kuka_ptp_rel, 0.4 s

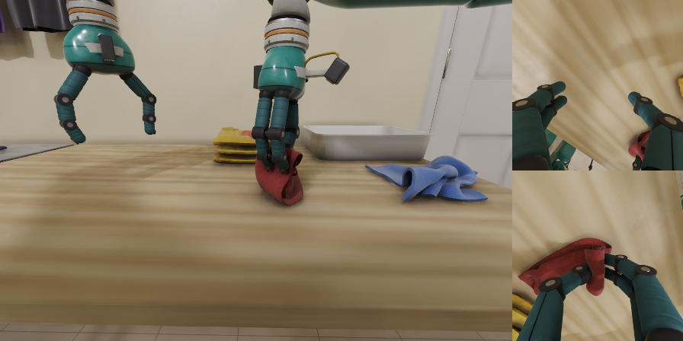R joints 111 44 -69 92 95 -94 -78, 504 -35 845, -9 3 -100, -86 49 9, 6, tips 0 -11 144, 12 12 146, -12 12 146. L joints 109 70 -68 92 -84 94 4, 561 236 883, 0 -1 -100, 72 -69 1, 91, tips 0 54 146, 12 -54 147, -12 -54 147. Torso joints 359. Base. Head 0 17. Camera 185 0 926, 96 0 -30, 0 -100 0

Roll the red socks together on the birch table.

R: PTP_REL {A1 -0.01, A2 0.15, A3 0.08, A4 1.23, A5 -0.16, A6 0.22, A7 2.47}
R: GRIP(0.0)
L: GRIP(91.5)
